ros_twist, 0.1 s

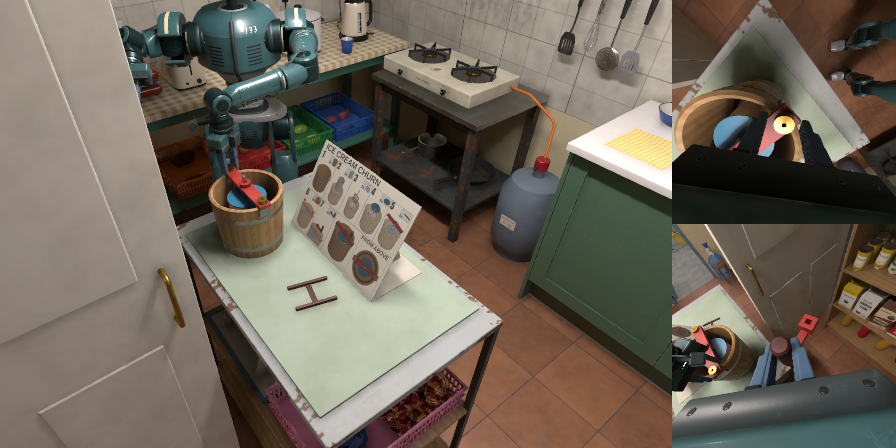R 484 -271 1230, 77 0 -64, 0 -100 0, 21. L 533 -16 1049, 0 0 -100, -92 40 0, 45. Base. Camera 1769 207 1835, -76 6 -64, 9 100 0

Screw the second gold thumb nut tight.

right_twist: {linear: {x: 0.015, y: 0.037, z: -0.013}, angular: {x: 0.00, y: 0.01, z: 0.18}}
right_gripper: {position: 0.001}
left_twist: {linear: {x: 0.001, y: 0.000, z: 0.049}, angular: {x: 0.00, y: 0.00, z: 0.00}}
left_gripper: {position: 0.045}
cmd_vel: {linear: {x: 0.000, y: 0.000}, angular: {z: 0.00}}
